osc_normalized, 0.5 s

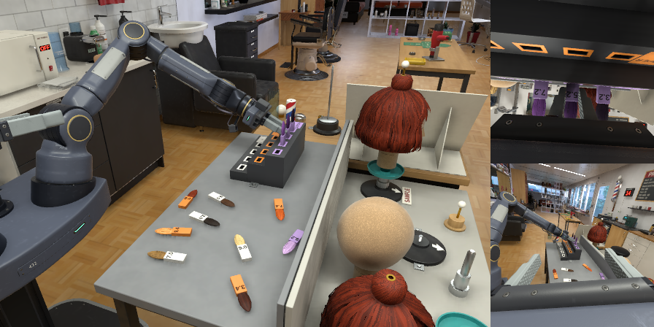R 342 -87 358, 29 95 -7, 93 -27 24, 110. L 572 534 121, 90 0 -44, 0 100 0, 21. Base. Camera 836 -460 559, -32 82 -48, 93 36 -2

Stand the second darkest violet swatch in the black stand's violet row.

[0.000, 0.000, 0.000, 0.000, 0.000, 0.000, -1.00, 0.002, -0.005, 0.001, 0.003, 0.003, 0.004, 0.24, 0.000, 0.000, 0.000]
